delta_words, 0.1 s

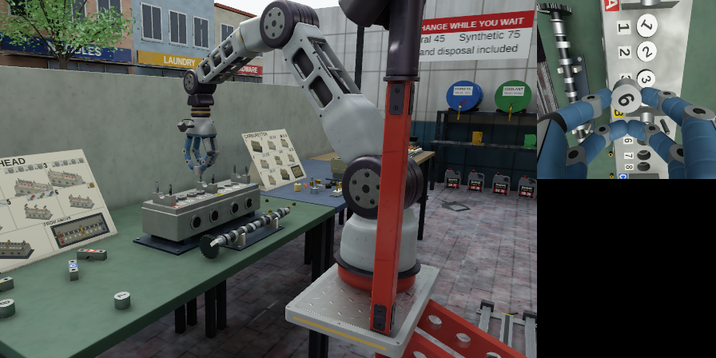R -205 211 1233, 0 100 -1, -84 1 54, 26, tips 18 -20 146, 18 21 146, -18 6 141, -18 -6 141. Base. Camera 441, 0 20 98, 100 -2 0

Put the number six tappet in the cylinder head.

R right 23 up 3 away 67 tipaway 0 close 15t500517494i500477491m500494497r500506497 B500500500
